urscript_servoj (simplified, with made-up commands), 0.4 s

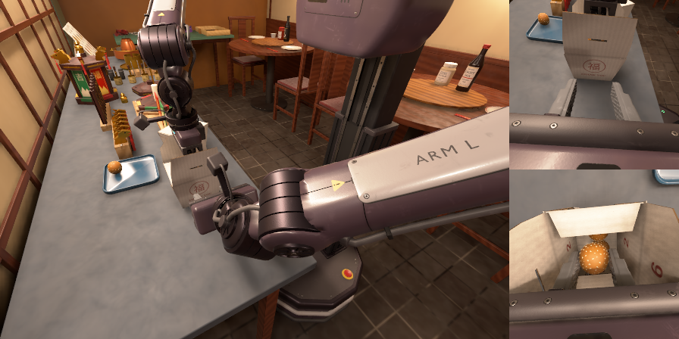R joints 84 21 -113 89 -65 -6 -21, 452 -77 867, 0 -1 -100, 0 -100 1, 38. L joints 58 53 -96 89 -23 35 -143, 452 84 896, 0 -88 -47, -100 0 0, 46. Torso joints 816. Base. Camera 544 431 1237, -39 -69 -61, -88 48 2
right: servoj([1.4615, 0.3599, -1.9803, 1.5608, -1.1315, -0.1056, -0.3706])
right: rq_move(166)
left: servoj([1.0106, 0.9291, -1.6822, 1.5484, -0.3929, 0.6152, -2.4998])
left: rq_move(148)
set_torso([0.816])
set_base([0.000, 0.000, 0.0000])

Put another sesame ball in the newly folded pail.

right: servoj([1.3741, 0.3619, -2.0225, 1.4950, -0.9918, -0.1326, -0.4400])
right: rq_move(138)
left: servoj([1.0087, 0.9272, -1.6831, 1.5449, -0.3913, 0.6163, -2.5015])
set_torso([0.817])
set_base([0.000, 0.000, -0.0001])
